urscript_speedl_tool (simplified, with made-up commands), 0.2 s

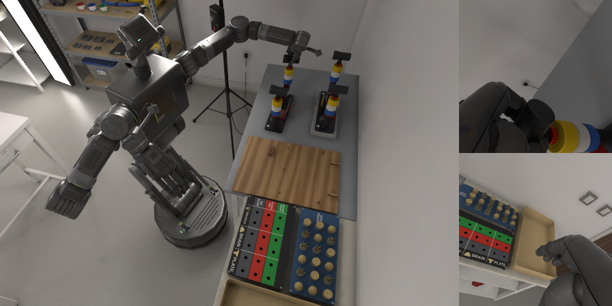R -208 676 433, 0 100 -1, 84 0 -54, 96, tips 15 -12 123, 21 106 124, 4 106 125, -13 107 122, -28 104 102. L 292 877 1283, -29 95 11, -37 0 -93, 11, tips 16 -33 123, 17 -61 125, 1 -57 124, -10 -43 56, -22 -42 51. Base. Camera 1126, -4 79 61, 100 5 0

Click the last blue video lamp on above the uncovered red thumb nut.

right: speedl(in_tool([0.000, 0.000, 0.000, 0.00, 0.00, 0.00]), a=5)
right: rq_move(0)
right: set_thumb([0.000, 0.000, 0.000])
right: set_index([0.000, 0.000, 0.000])
right: set_middle([0.000, 0.000, 0.000])
right: set_ring([0.000, 0.000, 0.000])
right: set_little([0.000, 0.000, 0.000])
left: speedl(in_tool([0.003, 0.001, 0.006, 0.00, 0.00, 0.00]), a=5)
left: rq_move(255)
left: set_thumb([-0.003, 0.021, 0.017])
left: set_index([0.002, -0.013, 0.007])
left: set_middle([0.000, -0.006, 0.006])
left: set_ring([0.000, 0.000, 0.000])
left: set_little([0.000, 0.000, 0.000])
set_base([0.000, 0.000, 0.00])
